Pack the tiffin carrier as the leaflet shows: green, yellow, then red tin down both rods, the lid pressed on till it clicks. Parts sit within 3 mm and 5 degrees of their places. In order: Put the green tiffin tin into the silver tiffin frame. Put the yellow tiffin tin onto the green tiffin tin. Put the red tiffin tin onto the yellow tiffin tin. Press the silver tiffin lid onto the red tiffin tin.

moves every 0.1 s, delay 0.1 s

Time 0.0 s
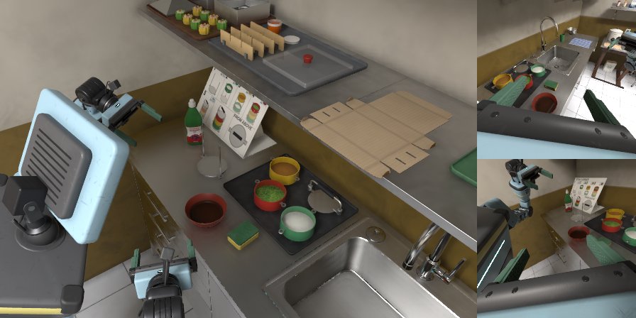C540 R455681382481531593598497521110e463726285 L432668477582538458449517416110e362717521

hold
B501498500
B505495500
B509489500
B514483500
B518478500
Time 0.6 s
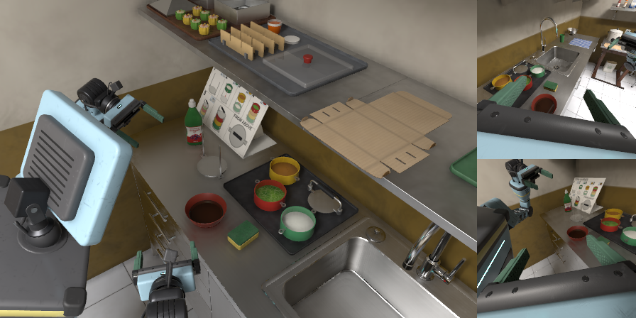C540 R458681380481532593598497521110e466726283 L435668475582538458449517416110e364717519

B522474501
B524471501
B526468500
B528465500
B530464501
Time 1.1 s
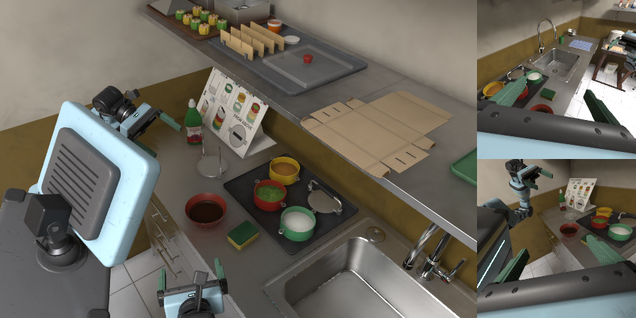C540 R474681367481532593598497521110e481726271 L450668462582538458449517416110e378717507

B530464501
B529465500
B528466500
B526469501
B524471501
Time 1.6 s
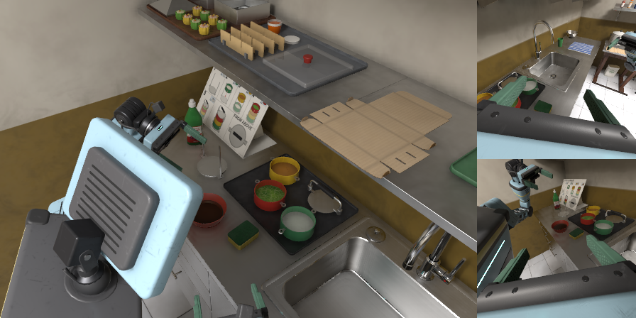C540 R494681352481531593598497521110e500726256 L470668447582538458449517416110e398717492

B520475500
B517480500
B513485500
B508490500
B503495500
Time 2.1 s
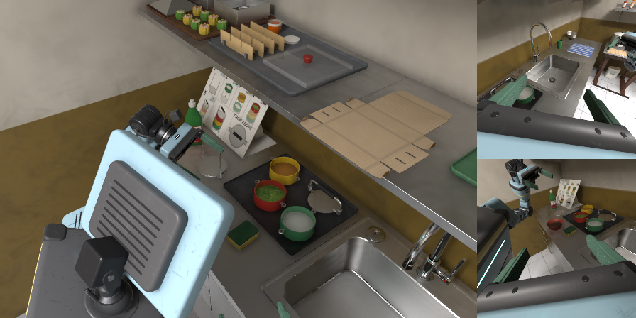C540 R506681343481531593598497521110e514726246 L482668437582538458449517415110e411717482

hold
hold
hold
hold
hold
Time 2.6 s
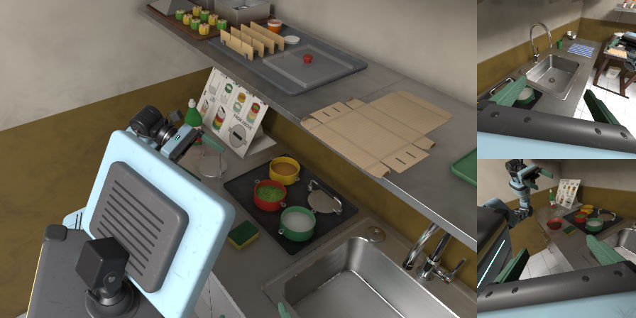C540 R506681342481531593598497521110e515726245 L482668437583538458449517415110e412717481

hold
hold
L505504503500500500460
L512509506500500500460
L520515510500500501460
L527521513500499502460
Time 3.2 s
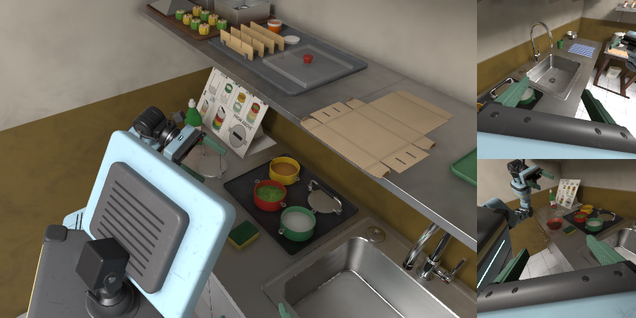C540 R506681342481531593598497521110e515726245 L485670438583538458449517415093e412718480

L533527516501498503460
L537530518501498504460
L538532519501498505500
L537532519501498506500
L537533519501497507500
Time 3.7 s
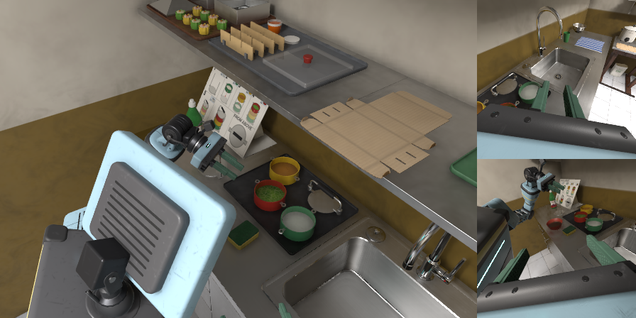C540 R506681342481532593598497521110e515726245 L502685447581544461450515415024e413721479

L536533519501496507500
L535533519501496507500e507484504
L534533519501497508500e515489503
L534533519502496508500e527502499
L534534519502496509500
